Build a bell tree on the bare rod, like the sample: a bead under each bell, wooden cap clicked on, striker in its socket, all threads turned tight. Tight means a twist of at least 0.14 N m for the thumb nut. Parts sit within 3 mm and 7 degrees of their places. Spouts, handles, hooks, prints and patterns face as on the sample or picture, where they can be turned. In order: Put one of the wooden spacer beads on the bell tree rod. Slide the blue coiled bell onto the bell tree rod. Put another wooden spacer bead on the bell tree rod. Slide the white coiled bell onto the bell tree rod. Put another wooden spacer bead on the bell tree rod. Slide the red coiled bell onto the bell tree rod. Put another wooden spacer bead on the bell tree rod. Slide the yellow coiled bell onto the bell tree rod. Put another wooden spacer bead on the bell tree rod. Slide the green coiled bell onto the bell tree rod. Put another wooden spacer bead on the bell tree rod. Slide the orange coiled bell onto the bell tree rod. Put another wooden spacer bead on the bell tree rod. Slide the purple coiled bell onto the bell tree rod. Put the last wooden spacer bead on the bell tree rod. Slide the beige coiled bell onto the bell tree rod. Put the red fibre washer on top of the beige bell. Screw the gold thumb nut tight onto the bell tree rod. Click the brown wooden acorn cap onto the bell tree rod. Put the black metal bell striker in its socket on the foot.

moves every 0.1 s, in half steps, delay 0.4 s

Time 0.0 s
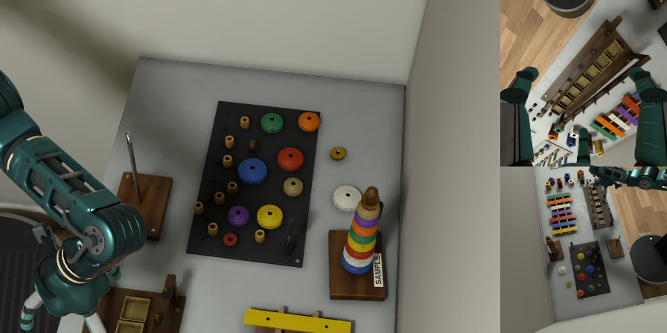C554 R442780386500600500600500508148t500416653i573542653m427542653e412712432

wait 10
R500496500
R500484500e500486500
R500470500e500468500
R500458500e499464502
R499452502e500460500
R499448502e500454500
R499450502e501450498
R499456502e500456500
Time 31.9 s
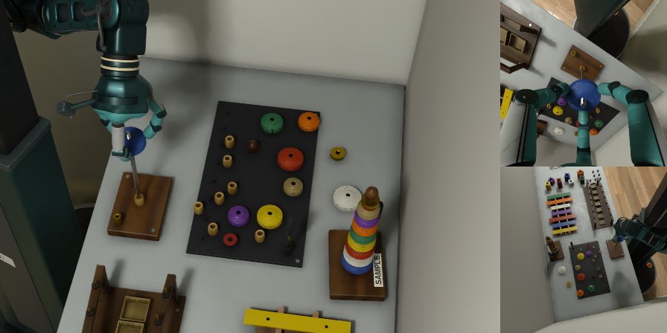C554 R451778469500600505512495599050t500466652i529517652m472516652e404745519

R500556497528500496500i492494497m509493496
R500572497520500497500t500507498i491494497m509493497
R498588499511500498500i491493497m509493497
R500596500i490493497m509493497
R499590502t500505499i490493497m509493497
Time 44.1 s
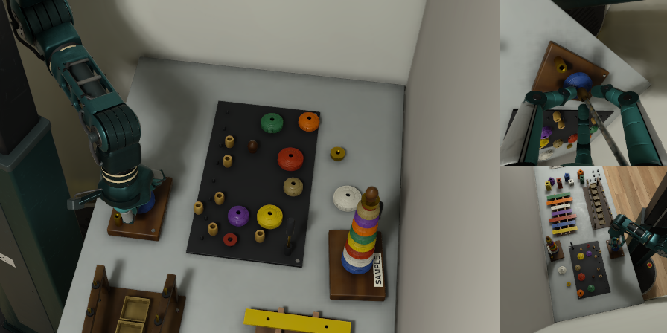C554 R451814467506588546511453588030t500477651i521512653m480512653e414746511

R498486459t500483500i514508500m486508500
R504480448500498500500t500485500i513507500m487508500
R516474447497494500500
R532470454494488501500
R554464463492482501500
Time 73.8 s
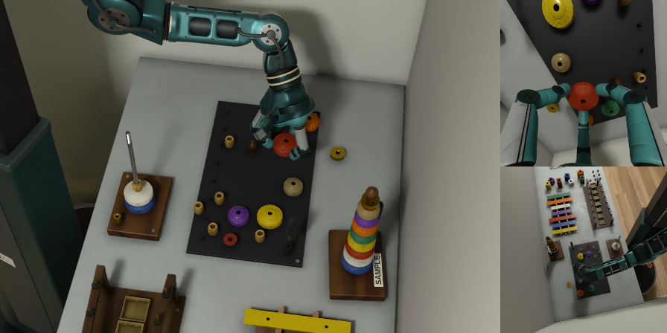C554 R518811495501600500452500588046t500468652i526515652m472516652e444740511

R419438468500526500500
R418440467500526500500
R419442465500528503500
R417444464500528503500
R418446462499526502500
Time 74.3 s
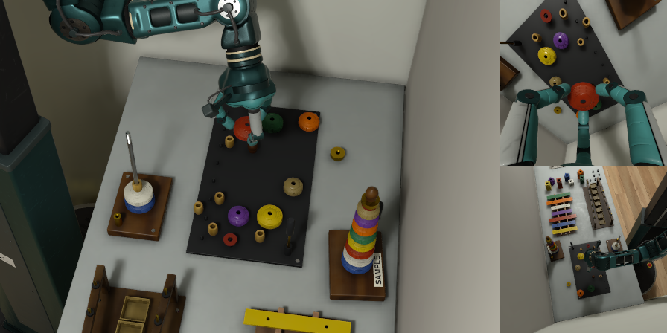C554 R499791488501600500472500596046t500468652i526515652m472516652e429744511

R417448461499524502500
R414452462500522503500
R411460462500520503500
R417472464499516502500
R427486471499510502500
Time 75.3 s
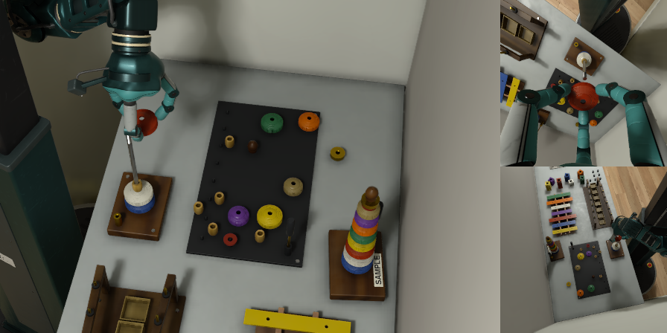C554 R457767471501600501511499599046t500468652i526515652m472516652e409746514

hold
hold
R500508500
R497516500
R497524500
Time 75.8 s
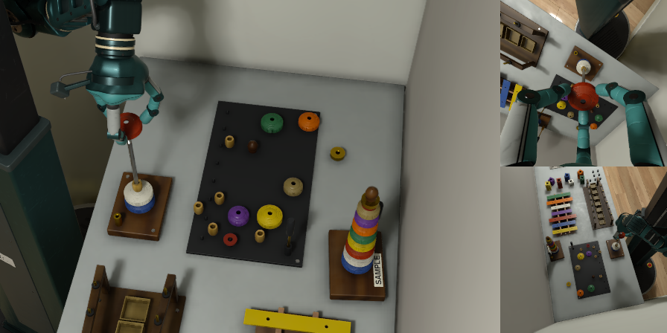C554 R451766468500600500512500599046t500468652i526515652m472516652e407746516

R500526500
R500524500
R500522500
R500522500
R500526500503500500500
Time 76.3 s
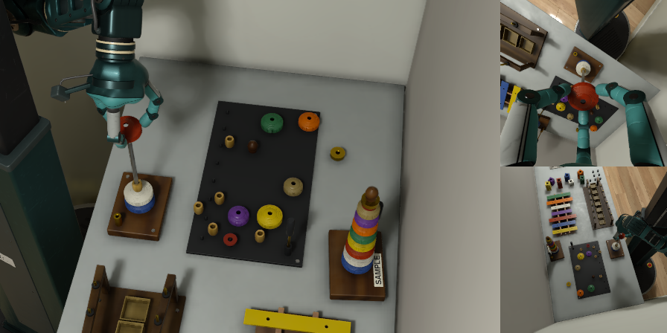C554 R450769469500600500512500599046t500468652i526515652m472516652e405745517

R501534498514500498500
R500542497528500496500
R499542494536500495500
R499540494538500496500
R499540494538500496500
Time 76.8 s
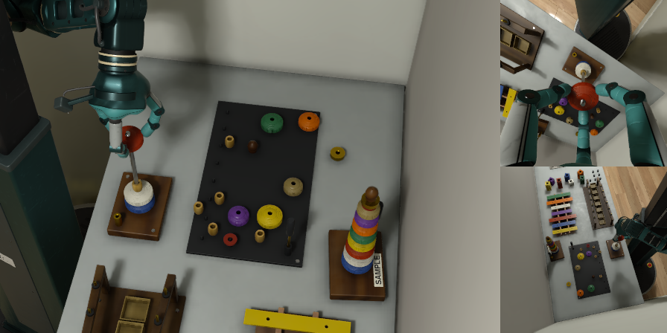C554 R450776469500600501512499599046t500468652i526515652m472516652e402745519

R499544494535500496500
R498556496528500496500
R500568497520500497500
R498574499511500498500
R500572500
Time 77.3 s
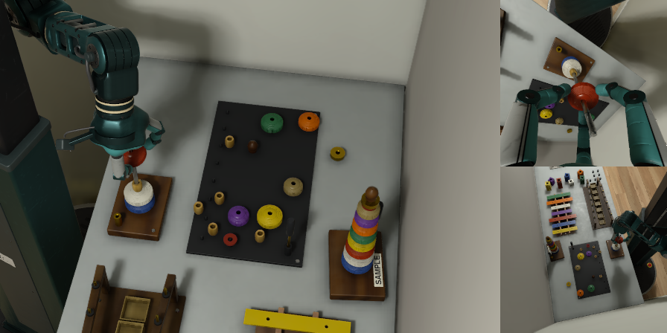C554 R451787469504595532512468594046t500468652i526515652m472516652e410746516

R499556502
R499538502
hold
R499510502
hold
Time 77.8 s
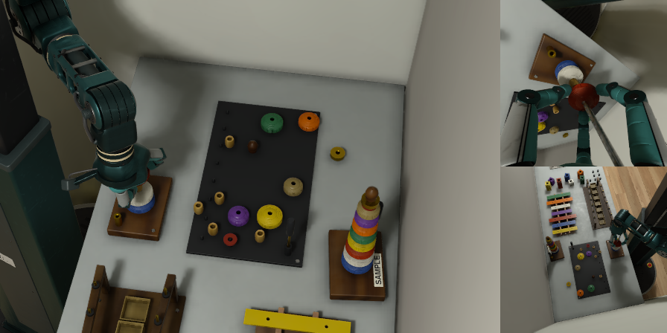C554 R451803468506588547510453587046t500470651i527515652m472516652e413746512

hold
Rt500504499i492496498m508495497
R500502500t500502499i497499499m503498499
R498500496t500499500i501500500m499500500
R499496492i501501500m499501500
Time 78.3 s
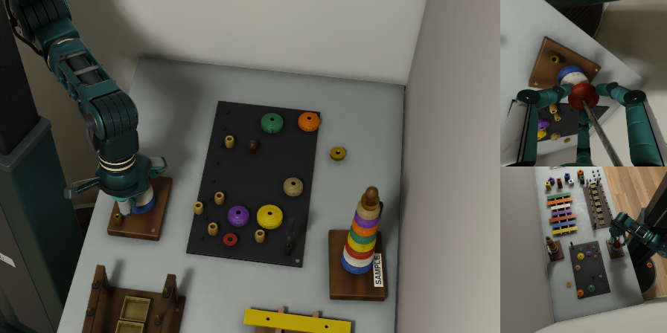C554 R451808468506588546511453588046t500469652i526515652m472516652e413746512

R498486489t500498500i502501500m499501500
R498478489t500497500i502501500m499501500
R498484493t500495501i506503500m497502500
Rt500495501
hold
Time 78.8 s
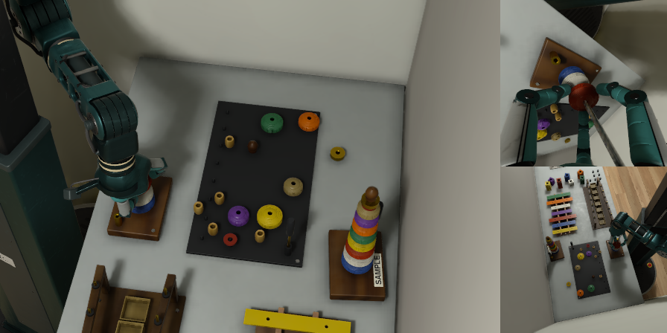C554 R450807467506588546511453588049t500469652i527516653m469518653e413746512

Rt500497500
hold
R501498498t500503500i497498500m503498500
R500496490t500507500i495497500m505497500
R498494479
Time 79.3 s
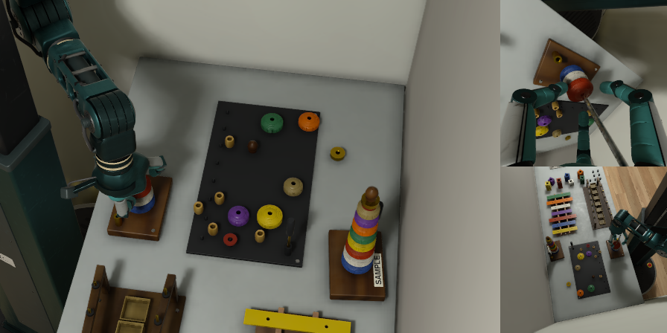C554 R450805466506588546511453588060t500463652i533519653m466519653e414746511

R497492470t500505500i495497500m505497500
R501492466t500504500i495497500m505497500
R515494466499500502500t500504499i494497498m506496498
R531498468496500502500t500514495i483490492m518490492
R557506467489500502500t500503499i496497498m505497498
R579514464482500501500t500509497i489494496m512493495
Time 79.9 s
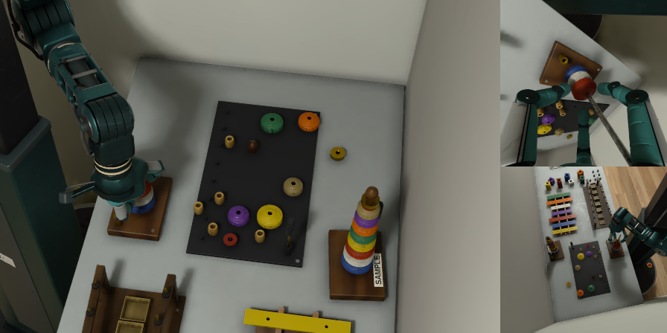C554 R450804462506588546511453588049t500468652i528516653m471517653e415746508

R594518467473500503500t500493503i508505504m491505504
R602524476468500503500
R603530492468500503500i509505504
R602534503466500502500
R602534510466500502500
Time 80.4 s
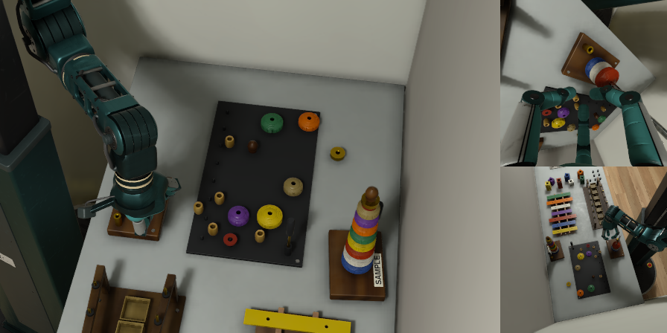C554 R458804454505591542511458590024t500478650i517510648m483510649e422745500

R601532515470500503500
R596528511479500502500
R582524506486502499500
R558516503
R533508499498500499500
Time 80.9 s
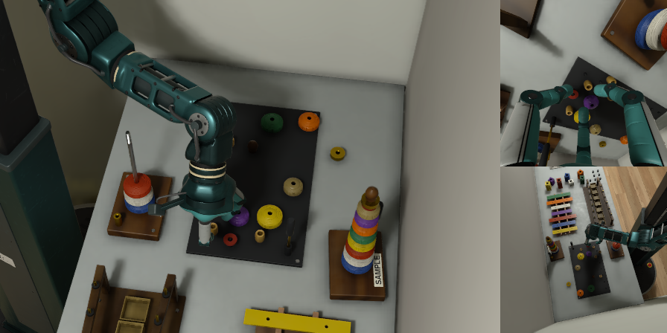C554 R488813450501599511512489599040t500472652i524514652m475514652e436741497

R513502499
hold
hold
hold
R500516500t500503500i498499500m502499500
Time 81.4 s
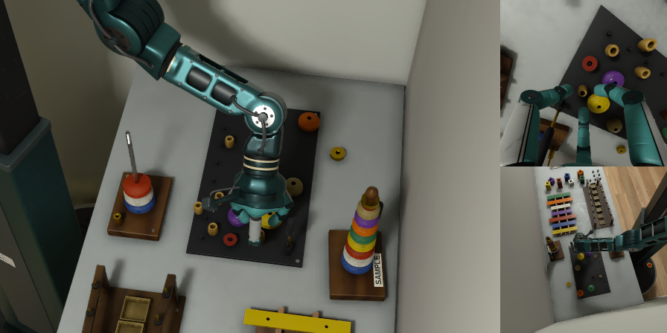C554 R507818451500600500512500599040t500472652i524514652m475514652e454733493

R500532500t500505500i496498500m504498500
R500534500
R501528498t500505500i496497500m504498500
R500518500t500505500i496497500m504498500
R500508500t500505500i496497500m504498500
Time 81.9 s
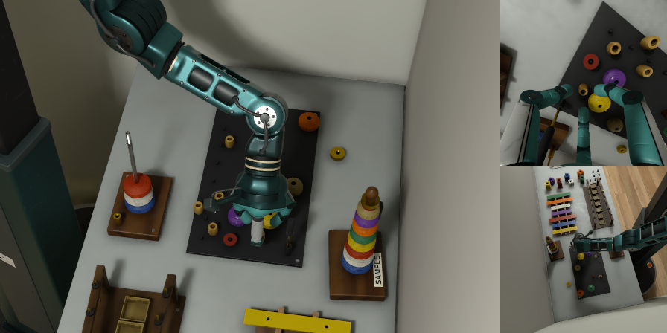C554 R507819451500600500512500599040t500472652i524514652m475514652e456732493

Rt500505500i496497500m504498500
Rt500505500i496497500m504498500
Rt500505500i495497500m504498500
Rt500505500i495497500m504498500
Rt500505500i495497500m504498500
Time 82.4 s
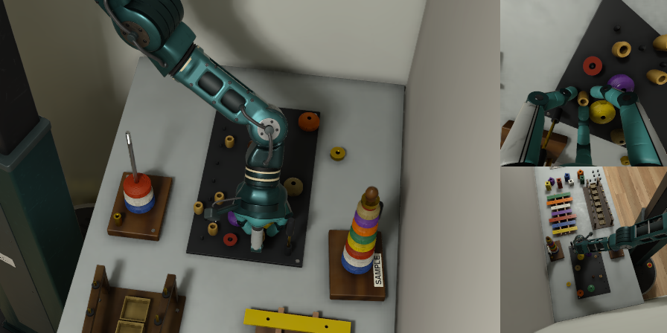C554 R507826451500600500512500599025t500480652i518510653m481511652e462727490

Rt500502499i497498498m503498499
Rt500505497i493496495m507496496
Rt500507495i489494493m510494494
R500498500
R500486500i490494495
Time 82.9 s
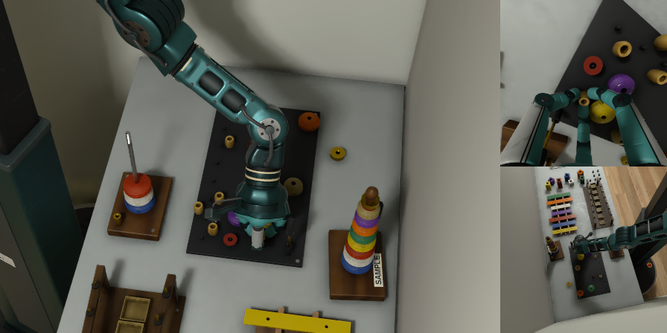C554 R507826451500600500512500599015t500486653i514508654m485509653e463726490

R497472500t500507497m508495496
R492454501
R488438503
R478428506
R463422510
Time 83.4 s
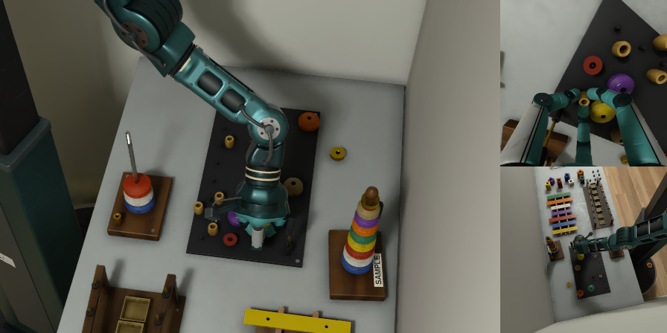C554 R507824451500600500512500599013t500486652i513508652m486508652e461728490

R449418512
R439420515
R434424516
R431428516
R430428518
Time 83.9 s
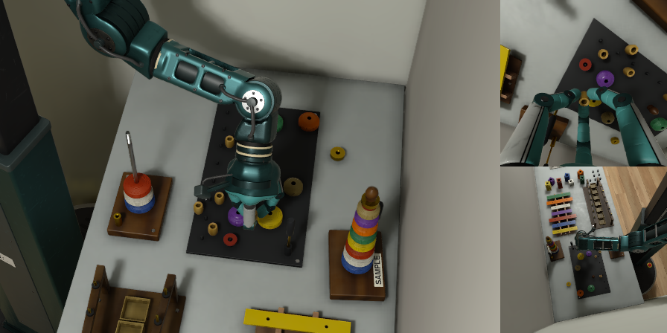C554 R502808452500600500512500599013t500486652i513508652m486508652e445738497

R429430519
R427432521
R426434523
R425438524
R421446526
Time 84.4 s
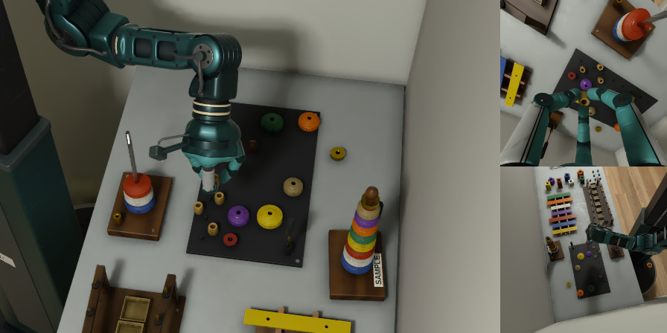C554 R485788457501600500512500599013t500486652i513508652m486508652e429744504

R420458528
R425472527
R439484522
R457492515
R477498508
